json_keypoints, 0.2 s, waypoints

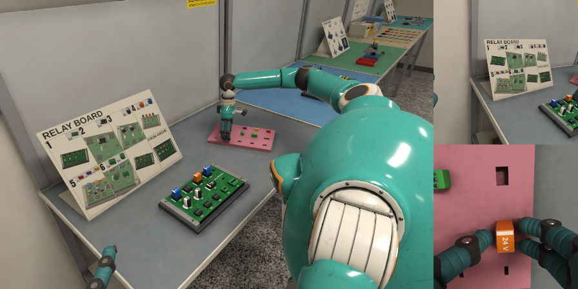R 504 -374 40, -2 3 -100, -21 98 3, 24, tips 0 -21 146, 12 20 146, -12 20 147. L 349 479 326, 76 -64 -7, -64 -77 6, 126, tips 0 75 145, 12 -74 147, -12 -74 147. Base. Camera 61 555 664, 40 -74 -55, -88 -47 -1
{"right": {"points": [507.3, -377.5, 160.0, 509.1, -395.6, 39.3, 499.8, -352.2, 40.9], "thumb": [0.0, -21.3, 145.8], "index": [11.5, 20.3, 146.2], "middle": [-11.5, 20.1, 146.7]}, "left": {"points": [257.4, 555.7, 334.5, 302.2, 422.6, 330.0, 395.7, 534.6, 321.9], "thumb": [0.0, 75.1, 145.4], "index": [11.5, -74.1, 146.5], "middle": [-11.5, -74.1, 146.5]}, "base": [0.0, 0.0, 0.000]}

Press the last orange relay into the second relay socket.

{"right": {"points": [507.3, -377.8, 160.4, 508.9, -394.9, 39.7, 500.1, -353.5, 41.2], "thumb": [0.0, -18.8, 145.8], "index": [11.5, 19.7, 146.1], "middle": [-11.5, 17.6, 146.7]}, "base": [-0.2, -0.1, 0.000]}
